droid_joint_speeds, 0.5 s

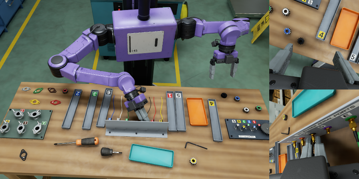R joints 88 50 89 122 -119 -63 129, 559 -60 39, 71 38 -60, -13 -76 -64, 8. L joints 103 86 109 128 -42 -122 85, 419 331 154, 37 0 -93, 0 -100 0, 94. Torso joints 565. Base. Camera 1093 -172 950, -62 7 -78, 12 99 0

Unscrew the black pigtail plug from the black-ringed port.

[0.52, -1.28, -0.63, -0.94, 1.40, -1.79, -0.14, 1.00, -0.01, 0.00, 0.01, 0.00, 0.00, 0.00, 0.01, 0.00, 0.000, 0.000, 0.000, 0.000]
